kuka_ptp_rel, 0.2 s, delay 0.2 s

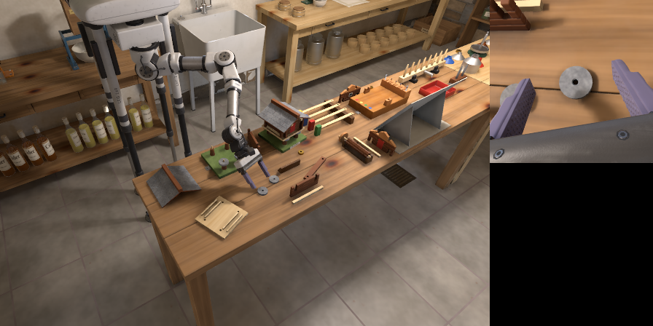R joints -58 97 114 94 133 44 -78, 905 179 883, 68 19 -71, 26 -97 0, 80. Torso joints 675. Base. Camera 1656 -376 1873, -61 39 -69, 54 84 0

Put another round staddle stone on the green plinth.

PTP_REL {A1 1.14, A2 -2.06, A3 0.63, A4 -2.82, A5 1.04, A6 -0.99, A7 0.50}
GRIP(59.7)
